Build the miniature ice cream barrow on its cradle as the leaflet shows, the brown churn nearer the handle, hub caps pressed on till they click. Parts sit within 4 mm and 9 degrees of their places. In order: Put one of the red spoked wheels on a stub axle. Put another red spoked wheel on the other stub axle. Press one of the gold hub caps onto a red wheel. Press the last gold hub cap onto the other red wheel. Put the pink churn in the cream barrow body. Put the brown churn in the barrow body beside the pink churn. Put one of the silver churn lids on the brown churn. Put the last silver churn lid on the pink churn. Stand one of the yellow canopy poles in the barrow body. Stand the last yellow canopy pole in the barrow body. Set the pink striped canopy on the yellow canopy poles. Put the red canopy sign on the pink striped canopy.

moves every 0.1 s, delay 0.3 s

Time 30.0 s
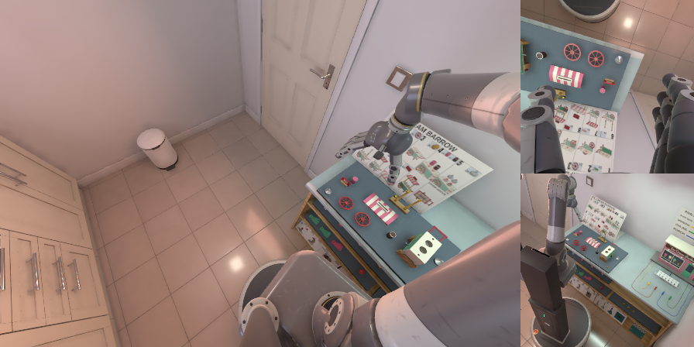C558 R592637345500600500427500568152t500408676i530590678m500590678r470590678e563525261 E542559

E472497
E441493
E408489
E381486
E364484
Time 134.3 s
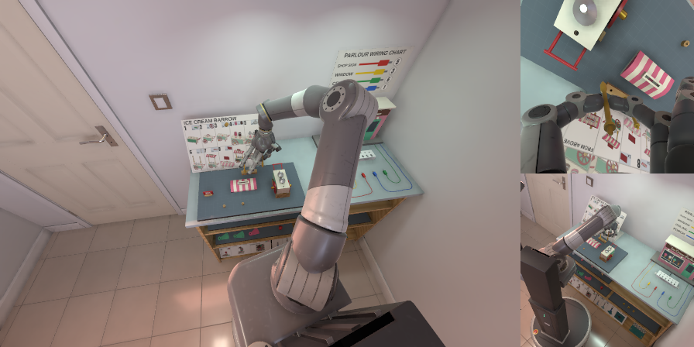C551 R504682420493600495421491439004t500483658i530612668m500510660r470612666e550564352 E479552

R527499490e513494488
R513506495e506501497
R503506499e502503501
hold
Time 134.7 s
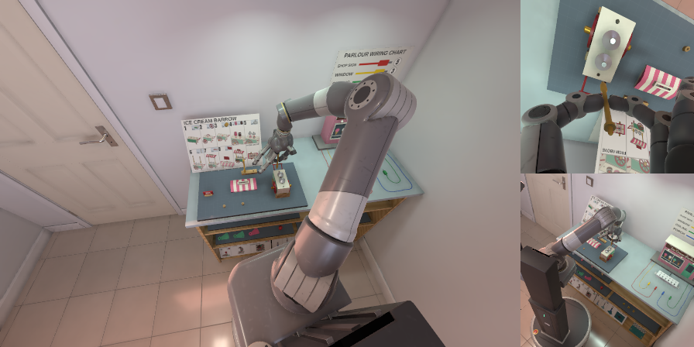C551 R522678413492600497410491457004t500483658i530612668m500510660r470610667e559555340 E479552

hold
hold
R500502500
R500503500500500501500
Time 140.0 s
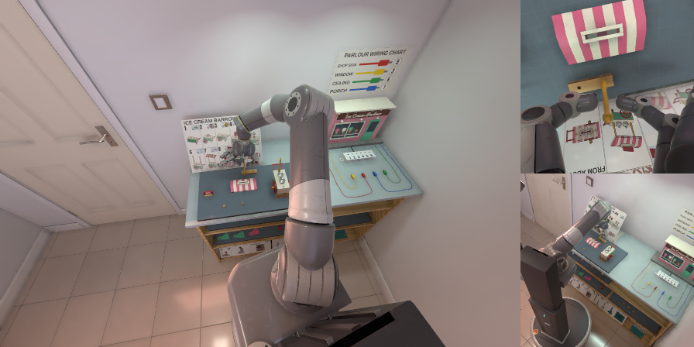C551 R476698425492600500401492511024t500475658i530623658m500522660r470624657e529570360 E479552

hold
R500500500
Rt500504500m500496500
Rt500505500m500495500
Rm500495500
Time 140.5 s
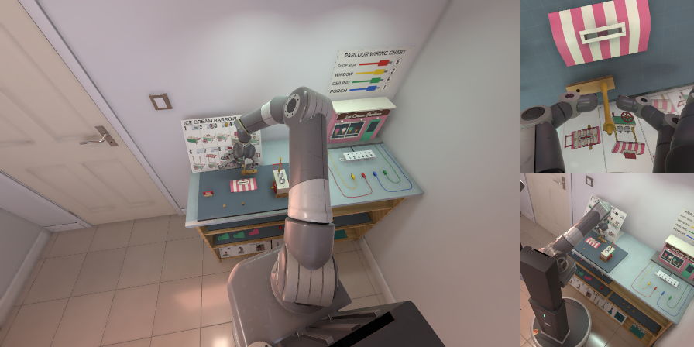C551 R477700425492600501401492511024t500475658i530623658m500522660r470624657e529572361 E479552

Rt500504500m500495500
Rt500503500m500495500
Rt500503500m500495500
Rt500504500m500495500
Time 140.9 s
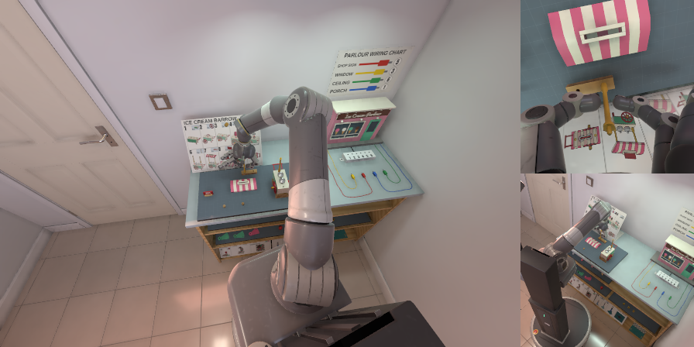C551 R477700425492600501401492511015t500479658i530623658m500517660r470624657e529572361 E479552

Rt500504500m500495500
Rt500504500m500495500
Rt500500499i500501499m500498499
R500499500t500500498i500498501m500497497r500495504
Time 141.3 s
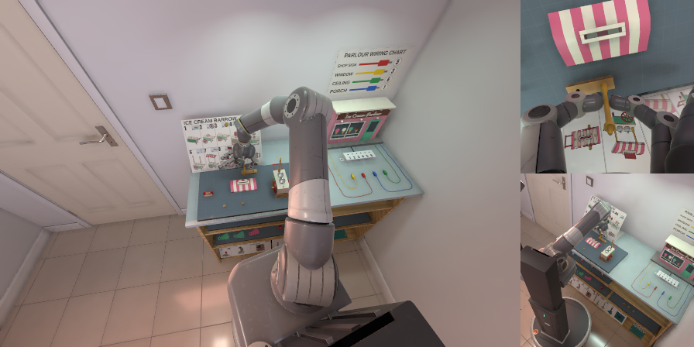C551 R477700425492600501401492511006t500483658i530623658m500512660r470624657e529572361 E479552

R500494500i500496503r500493506
R500487500t500503499i500497503m500496499r500493506
R500483500500501500500m500497499r500493505e505492495
R501480499i500501499r500493505
R505472496500503500500
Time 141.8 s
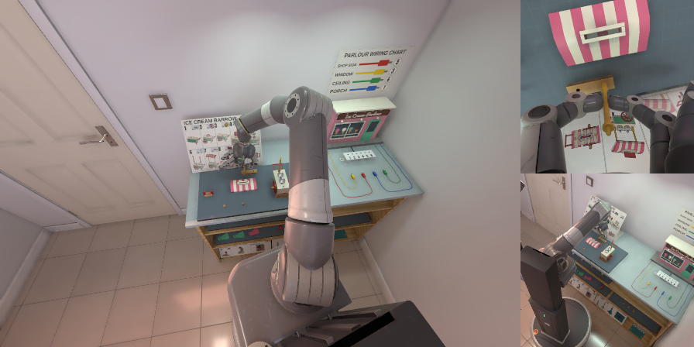C551 R477699425492600501401492511004t500483658i530618663m500510659r470621660e529571361 E479552

R511463492500507500500i500498501r500497502
R521460485500510500500i500497502
R530465478499513500500i500496503r500499501
R539476472499515500500i500495503
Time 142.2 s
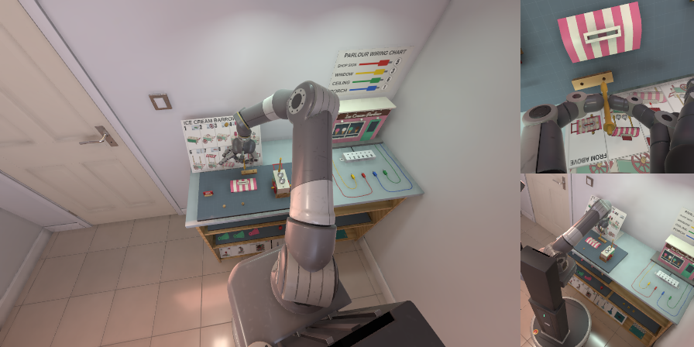C551 R478690424492600502401491513003t500484658i530617664m500510660r470612666e531565357 E479552

R545487469499516500500
R547494467499516500500
R547498467499516500500
R547501467499516500500
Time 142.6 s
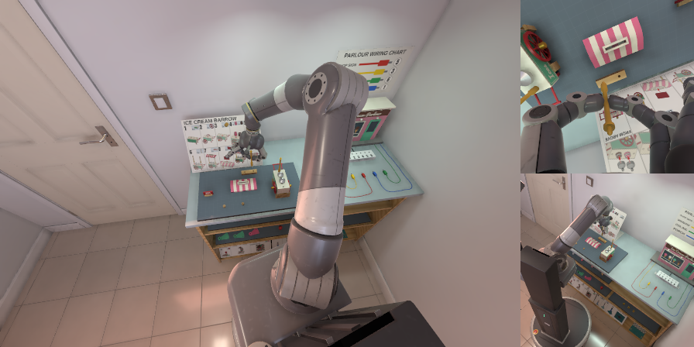C551 R490675415492600504406491532003t500484658i530613666m500510660r470611667e537550343 E479552

R546502468499515500500
R543504469499512500500e513488475
R538508472499509500500e512493480
R526513482499505499500e508499493
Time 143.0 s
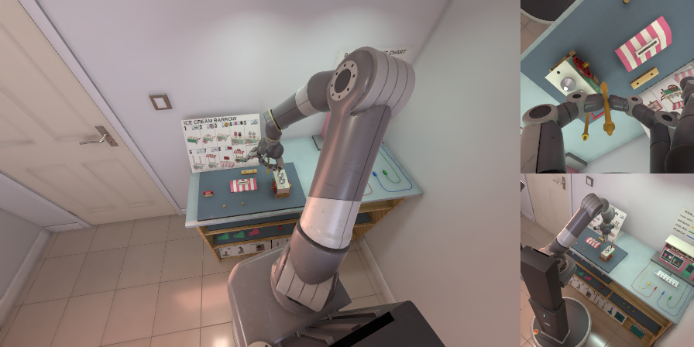C551 R511674401493600506417491554003t500484658i530610668m500510660r470611668e544539328 E479552

R511514493499502499500
R502509499
R500503499500500500500
hold
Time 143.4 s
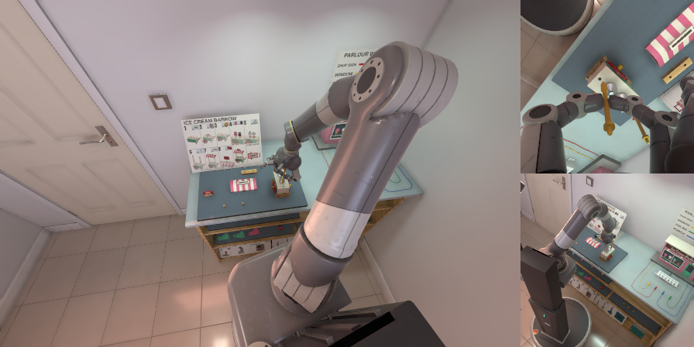C551 R527677389493600506425491566003t500484658i530610668m500510660r470611668e548535320 E479552

hold
R500502501
R500503501
R500503500
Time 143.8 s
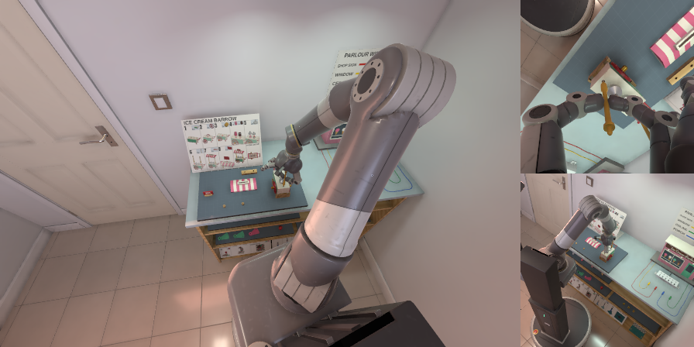C551 R527679388493600506426491566003t500484658i530610668m500510660r470611668e549536321 E479552

R500504500
R500505500
R500505500
R500505499
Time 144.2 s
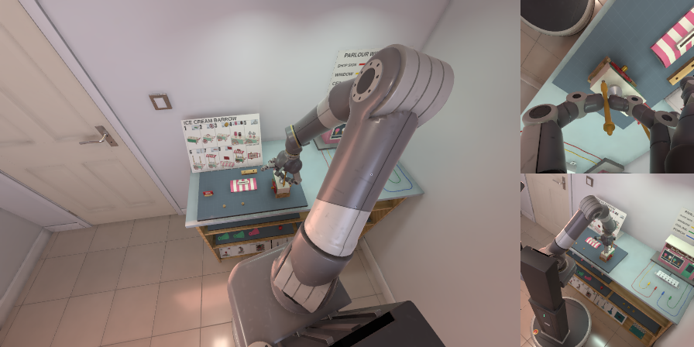C551 R528680388493600506426491566003t500484658i530610668m500510660r470611668e549537322 E479552

R499505499
R499505500
R500505500
R501503500
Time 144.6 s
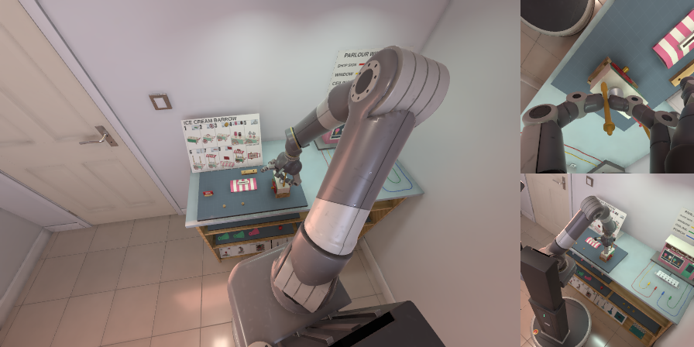C551 R528683388493600506426491566003t500484658i530610668m500510660r470611668e550538323 E479552

hold
hold
hold
Rt500501499m500498499
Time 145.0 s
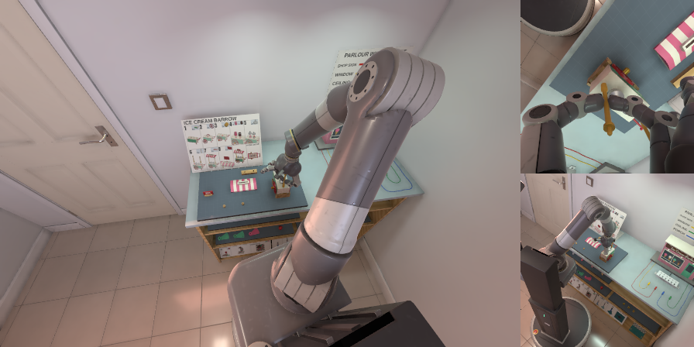C551 R527685388493600506426491566003t500484658i530610668m500510660r470611668e550539325 E479552

R500499500t500500501m500499500
Rt500498500m500501500
Rt500497500m500503500
Rt500496499m500504499
Rt500492500i500504497m500510500r500504497
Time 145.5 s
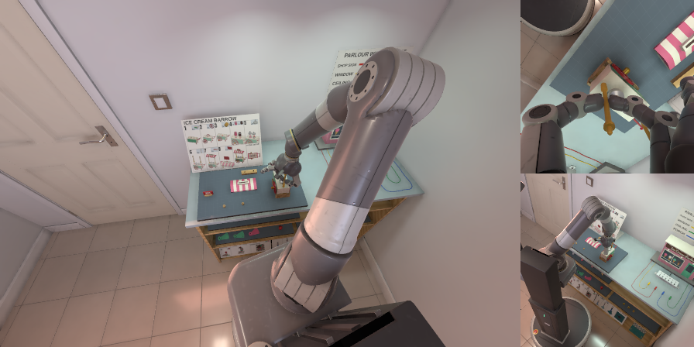C551 R528684388493600506426491566004t500483659i530610668m500511661r470611668e550538325 E479552

Rt500491500i500509494m500512500r500509494
R500498500t500494500i500510493m500509500r500510492
R500489500i500509493r500508493
R500480500i500506495r500506495
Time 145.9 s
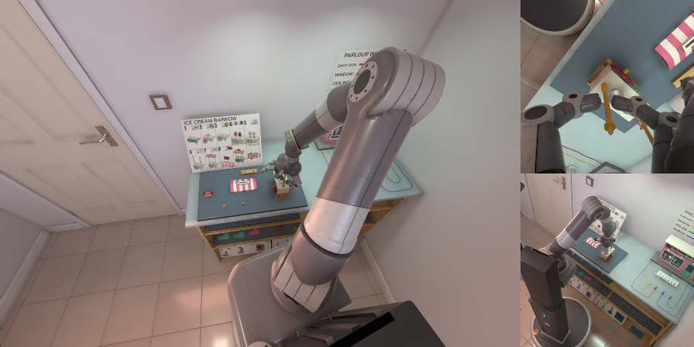C551 R528684388493600506426491566017t500478658i530612666m500518660r470613666e550538325 E479552

R500473500
R498470500i500502498
R493472502500502500500i500501499
R486478504500504499500
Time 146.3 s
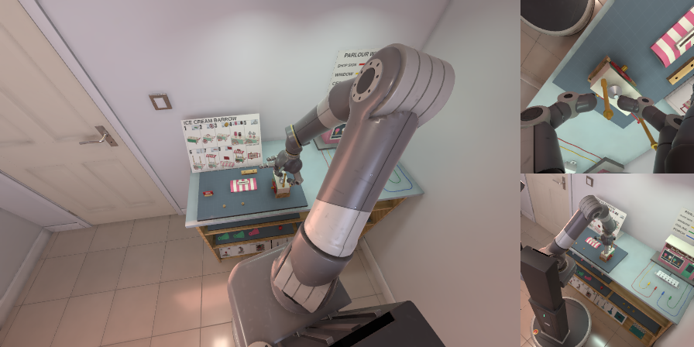C551 R527678388493600506426491566028t500473658i530623658m500524660r470624658e549536321 E479552

R471491509501507498500
R459505513502512497500e481504518
R455512513501514496500e479508525
R457514512501515495500e474510525
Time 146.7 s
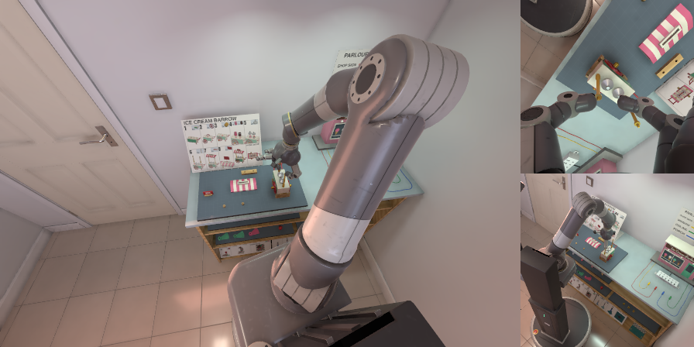C551 R523667390495600507429491569028t500473658i530624657m500524660r470624657e544531314 E479552

R459515511502516495500e469511525
R460518511502517495500e467513526
R461522511502517495500e465517528
R462529511502518494500
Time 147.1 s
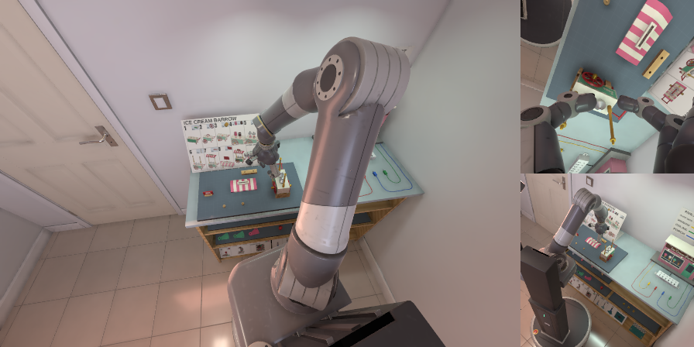C551 R504672395503600509445494584028t500473658i530624657m500524660r470624657e534534324 E479552

R463536511501518494500
R466541510501516495500
R472541509501513496500
R482532505501508498500
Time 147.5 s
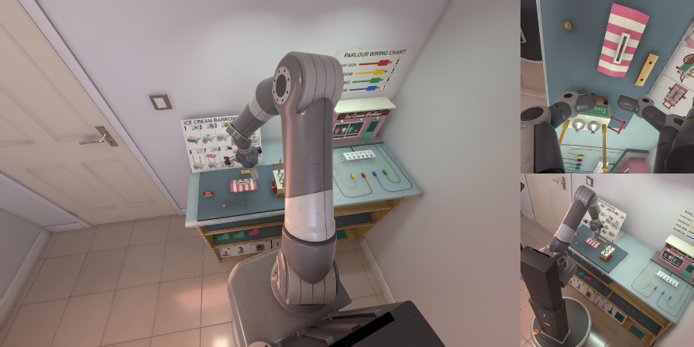C551 R487684401514599508470497595028t500473658i530624657m500524660r470624657e519543337 E479552

R492522502501503499500
R498511501
hold
hold
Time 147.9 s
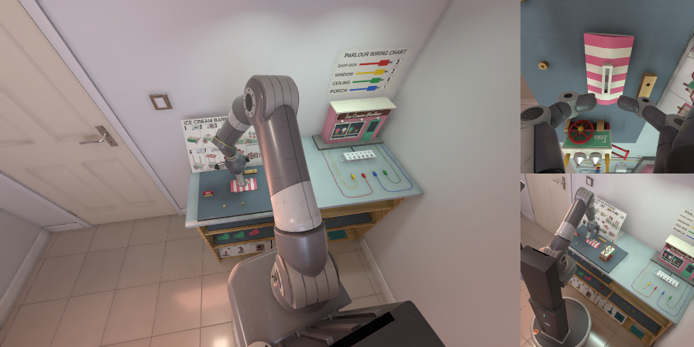C551 R477699404521598505487498599028t500473658i530624657m500524660r470624657e504557349 E479552

R501499500500500500500
hold
R500500500
R500501499
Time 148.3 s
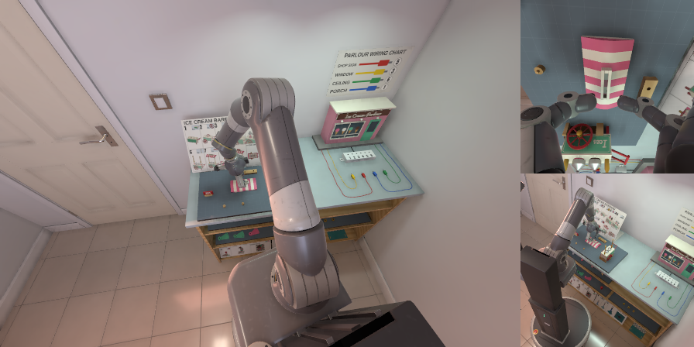C551 R476701404521598505487497599028t500473658i530624657m500524660r470624657e502559350 E479552

R500505499
R500509500
R500514501
R500516500
R500514499
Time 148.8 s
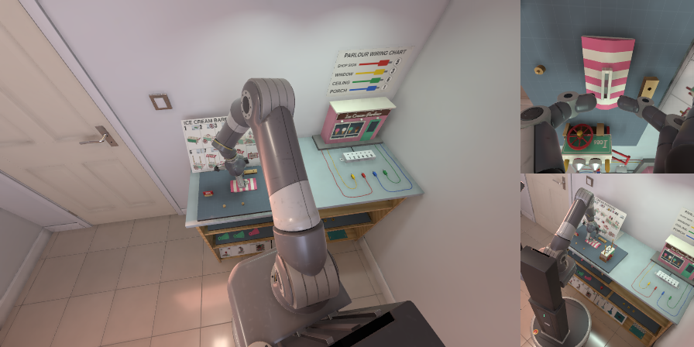C551 R476702404521598505487497599028t500473658i530624657m500524660r470624657e502559350 E479552

R500510500
R500505500
hold
hold
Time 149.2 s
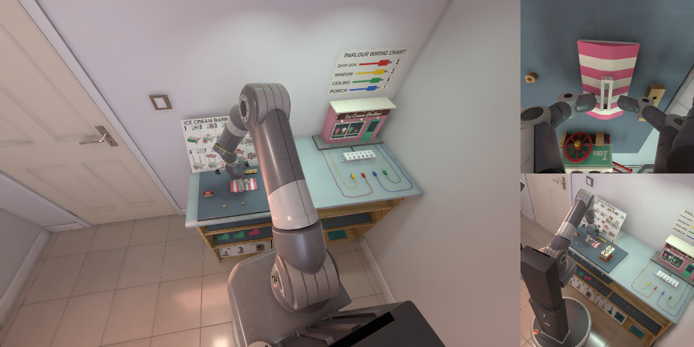C551 R477708404521598505487498599028t500473658i530624657m500524660r470624657e501563353 E479552

hold
R500500500t500504500m500497500
Rt500511500m500489500
Rt500502499i500499501m500497499r500499501
Rt500501500i500501500m500498500r500500499
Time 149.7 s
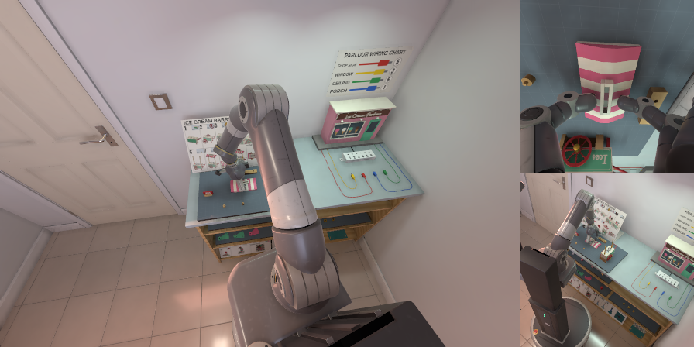C551 R476710404521598505487497599028t500473658i530624657m500524660r470624657e500564353 E479552

Rt500502500m500496500
Rm500496500r500501499
Rt500504500m500495500
Rt500505500m500500499
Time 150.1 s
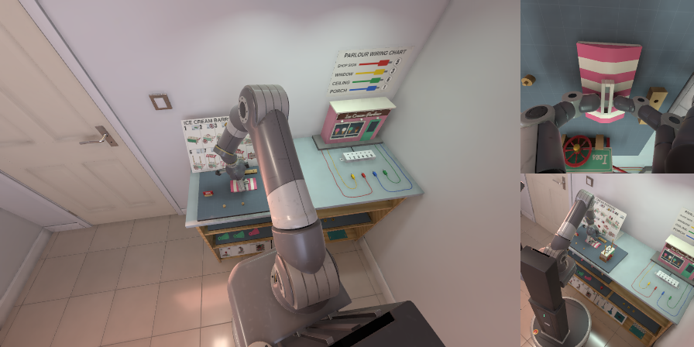C551 R476710404521598505487497599018t500478658i530625657m500519660r470624658e500564353 E479552

Rt500500499m500498499
Rt500502498i500498502m500495497r500499500
Ri500494505m500493497r500495504
R500494500i500491507r500493505
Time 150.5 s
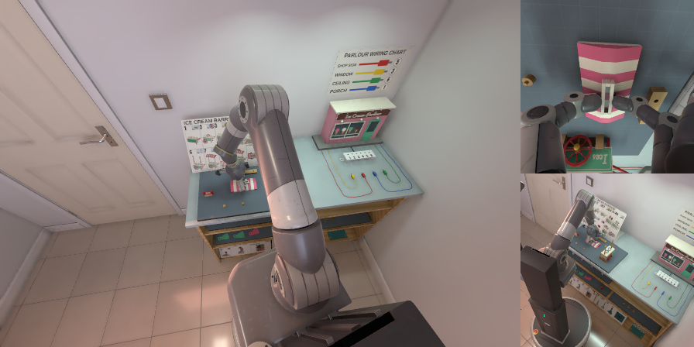C551 R476709404521598505487497599013t500481658i530624658m500517661r470622659e500564353 E479552

R501486500500499500500i500492507r500496503e508492496
R504476499500494500500t500503499i500492506r500498501
R509467499500487500500i500492505
R511460499500481500500
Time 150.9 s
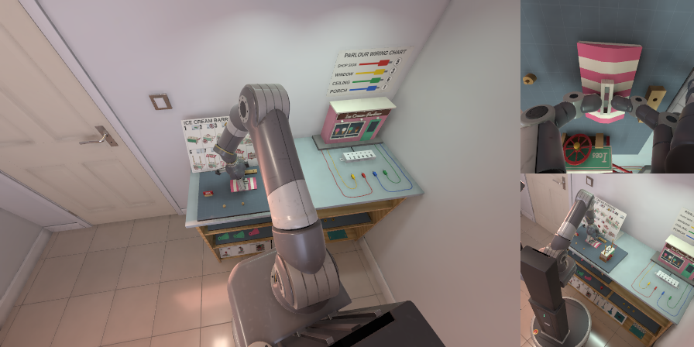C551 R477708404521598505487497599012t500480657i530617664m500515660r470612667e501563353 E479552

R514457498499477500500i500495503r500503498
R515458498499474500500i500494503
R515460499499473500500
R516463499500472500500i500495503
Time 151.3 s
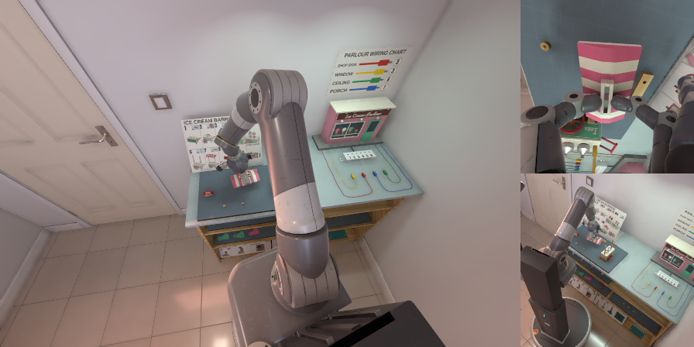C551 R480692404519598510464497593012t500480658i530608670m500515660r470607671e507553346 E479552

R519465499500472499500
R523468499499472499500
R525470499499472500500
R530475499499472500500e530486475
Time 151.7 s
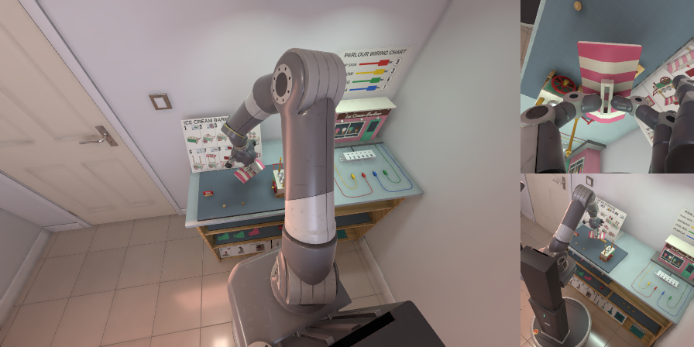C551 R487675403513598517429497570012t500480658i530602673m500515660r470608670e518540334 E479552

R535480498500473500500e530489477
R539486498500474500500
R541492498499475500500
R542496498499478500500
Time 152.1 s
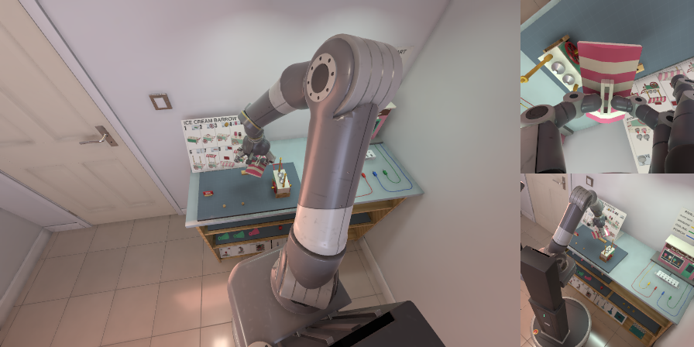C551 R499662402505598521406498533012t500480658i530601674m500515660r470608670e530533322 E479552

R544498499500480500500
R535503499500485500500
R521508499500492500500
R508508500
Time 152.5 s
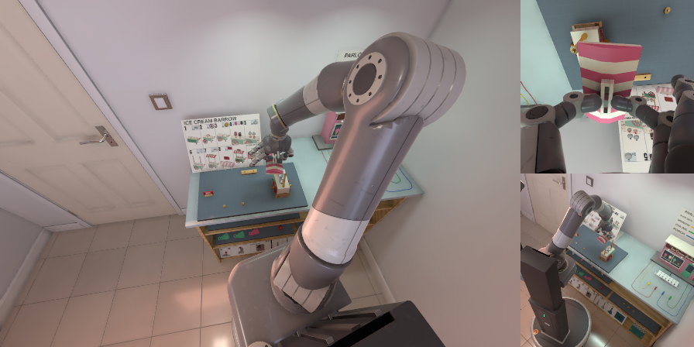C551 R517659401497598522400498497012t500480658i530601674m500515660r470608670e542531313 E479552

hold
hold
hold
R501501500499501497500
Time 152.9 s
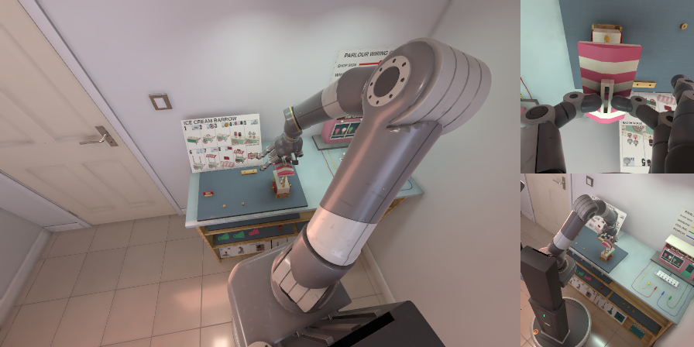C551 R525662401494598521401498485012t500480658i530601674m500515660r470608670e549532312 E479552

R501502500499501495500
R500503500
R500503499500500499500
R501504500
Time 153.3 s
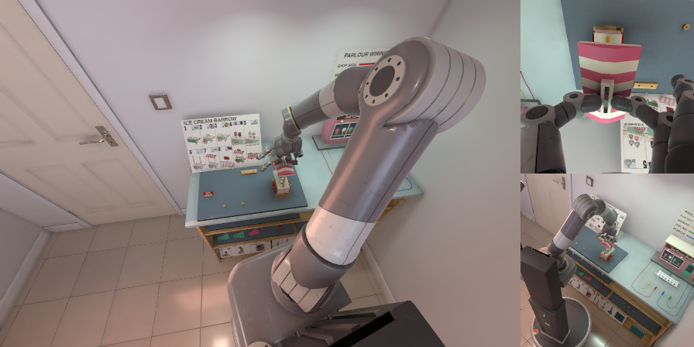C551 R526662401498598521401500486012t500480658i530601674m500515660r470608670e548532312 E479552

R500505500
R499505500
R500504500
hold
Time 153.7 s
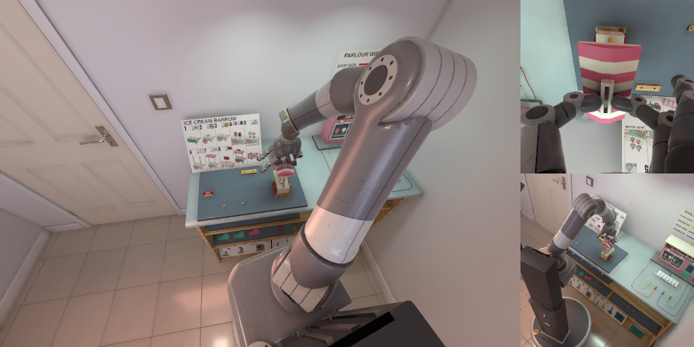C551 R526664401499598520401502486012t500480658i530601674m500515660r470608670e547532314 E479552

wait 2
Rt500501499m500498499r500501499
R500499500t500499500m500499500r500501500
Rt500498500m500501500r500501500
Rt500497500m500503500
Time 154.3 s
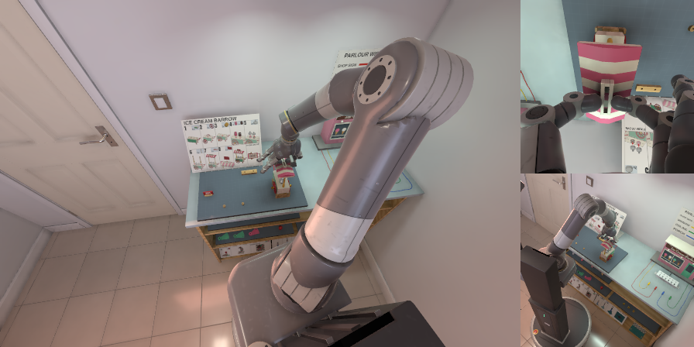C551 R526665401499598520401502486012t500480658i530601674m500515660r470608670e547533315 E479552

Rt500497500m500504500
R499498500m500503500
R497490499t500499500i500512493m500503500r500508494
R491484499500502500500t500501500i500516490r500507495
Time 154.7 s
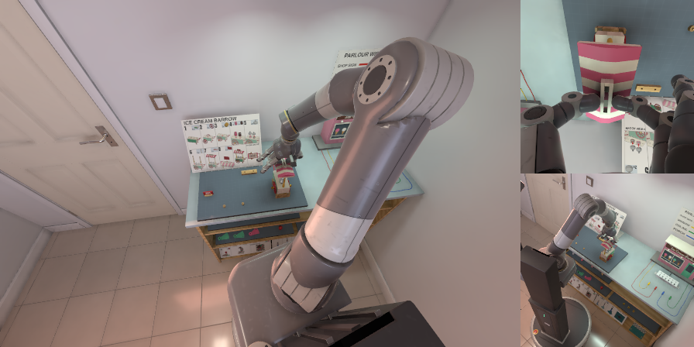C551 R526665401499598520401502486016t500478658i530601674m500517660r470608670e547533315 E479552

R472488497499508500500t500501500i500518487r500512490
R453497495498514501500r500509493
R444503494497518501500i500508493
R444504493497520502500i500505496r500506495
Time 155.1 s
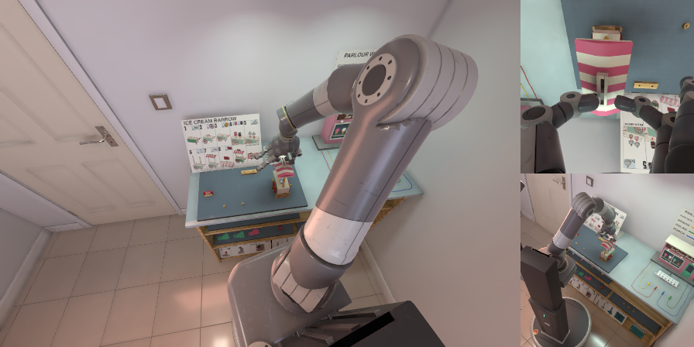C551 R522660401500598521401502490020t500477658i530613667m500520660r470611668e545531313 E479552

R446505493497522503500r500505496e479506518
R448506493497523503500i500502499r500505496e480508519
R449508494498524503500r500505496e478509519
R449509494498525503500r500505495
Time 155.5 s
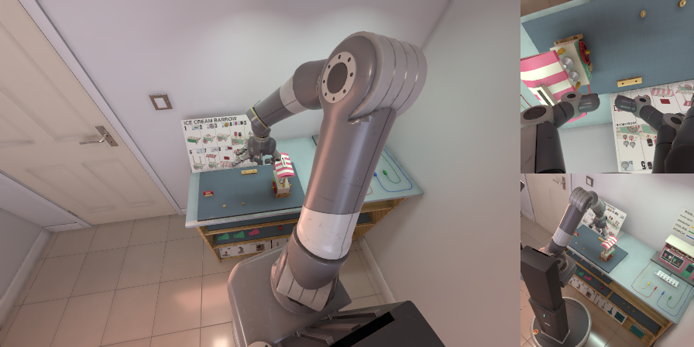C551 R498661398502599516402500518020t500477658i530624658m500521660r470617664e535531318 E479552

R450512494498525504500i500501499
R452515495499525504500r500504496
R454519495500525505500r500503497
R455522494500525505500r500503497
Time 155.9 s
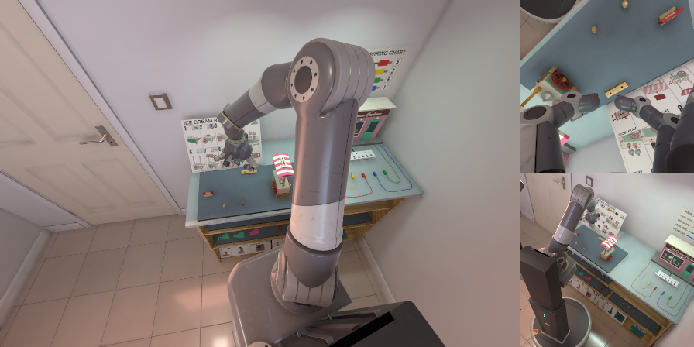C551 R475665395504599511416497554020t500477658i530623659m500521660r470621660e525535326 E479552

R457527494500525504500
R459533495501524504500r500503497
R462538495501522505500r500503497
R464541495501521504500r500503497e469525515
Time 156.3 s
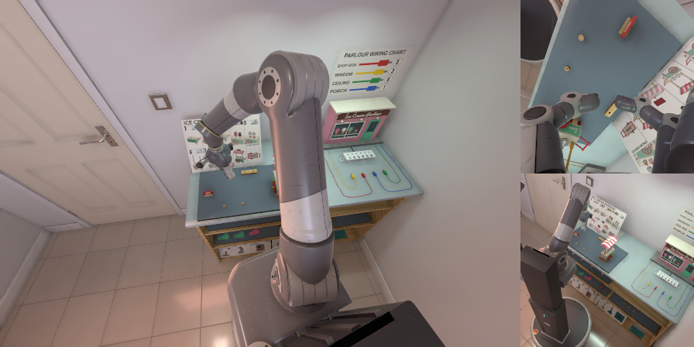C551 R455674393502600509443494582020t500477658i530623659m500521660r470619662e512542335 E479552

R467541496502518503500r500503497
R471539496502514503500r500503497
R480530497502509503500r500504496
R491520499501504502500
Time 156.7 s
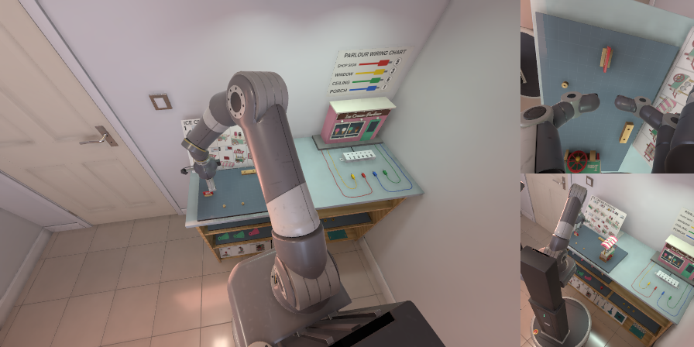C551 R438691391500600509475491596020t500477658i530623659m500521660r470617664e497552342 E479552

R497510500501501501500r500506495
hold
hold
Rr500505496
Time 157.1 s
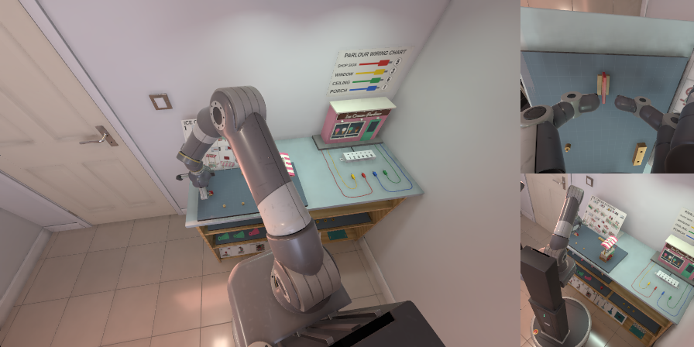C551 R430703390499599510487490599020t500477658i530623659m500521660r470615665e486561345 E479552

Rr500505496
Rr500505496
R500502500m500499500r500504496
R501507500r500503497
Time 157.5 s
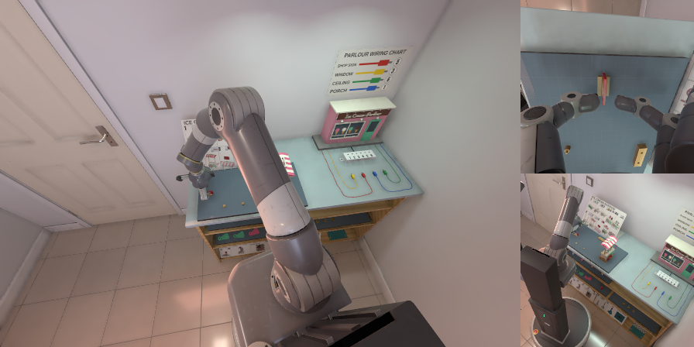C551 R430704390499599511487489598020t500477658i530623659m500521660r470619662e485561345 E479552

R501512500
R500515500
R500514500
R500511501
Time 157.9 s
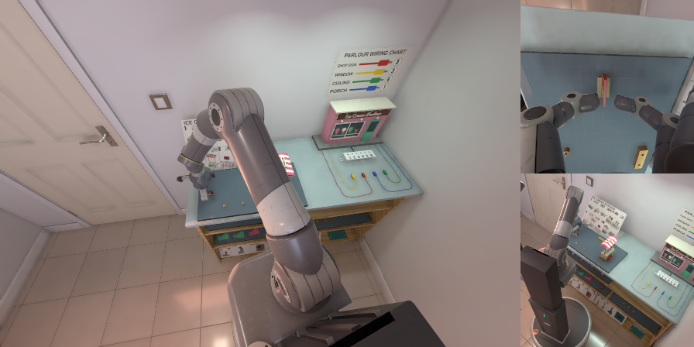C551 R430706390499599511486489598019t500477658i530623659m500520660r470624658e485562345 E479552

R500506500
hold
R500500500
hold
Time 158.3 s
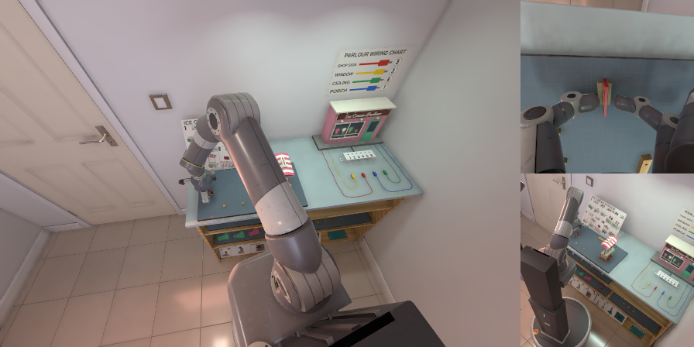C551 R430711390499599511487489598019t500477658i530623659m500520660r470624657e483566347 E479552

hold
Rt500505500m500495500
hold
Rm500495500
Rt500504500m500495500
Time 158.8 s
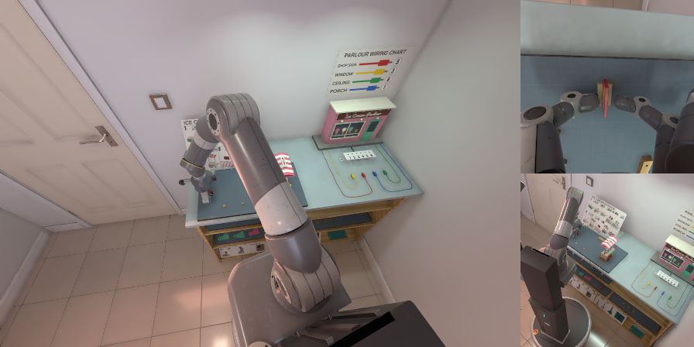C551 R430712390499599511486489598019t500478658i530623659m500520660r470625657e483566347 E479552

Rm500495500
Rt500504500m500495500
Rt500504500m500495500
Rt500501500m500499500
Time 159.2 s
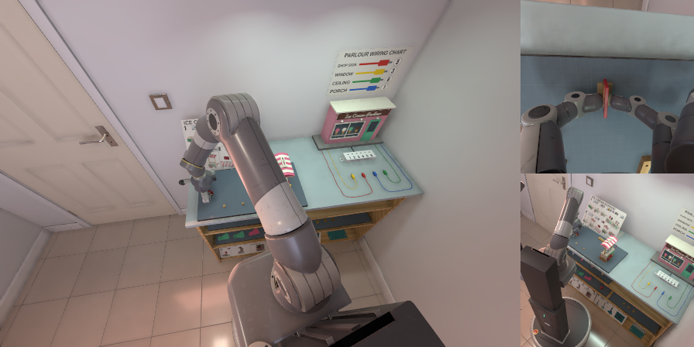C551 R430711390499599511486489598007t500483658i530623659m500513660r470625657e483566347 E479552

Rt500500499i500500499m500497498r500498502
Ri500498502r500493506
R500497500t500502499i500497503m500496498
R500490500i500498502r500493506
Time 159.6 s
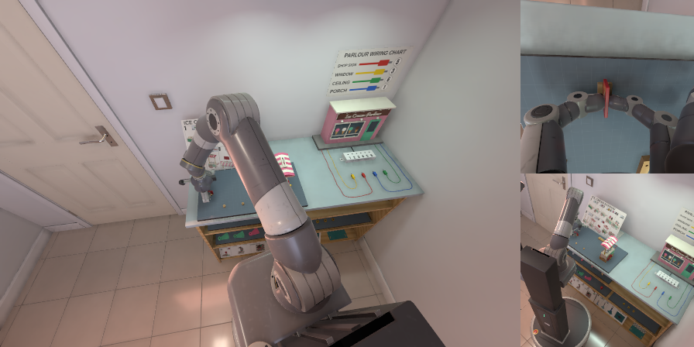C551 R430711390499599511486489598002t500485658i530623659m500510661r470624657e483566347 E479552

R504484500500499500500i500498502m500497499r500494504
R510482501499497500500
R521479503498493499500
R534475505497487498500t500502499i500499500r500497502
